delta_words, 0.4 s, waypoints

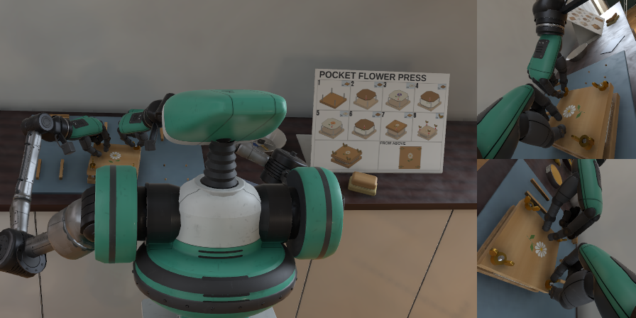R -152 1113 1512, 7 91 40, -98 -1 21, 1, tips 10 33 124, 16 54 125, 7 44 65, -10 42 58, -22 41 52. L -234 1111 1465, 30 91 27, -70 40 -59, 0, tips 15 -36 124, 16 -58 126, 6 -43 75, -10 -40 66, -21 -39 60. Base. Camera 1184, 7 60 80, 99 -12 0

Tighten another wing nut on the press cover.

R down 2 away 2 cw 13 tipright 1 close 1t505506499i500498499m500500501r500500500l500500500 L down 11 away 1 tipaway 0 open 17t499517503i500500500m500500500r500500499l500500500 B500500500
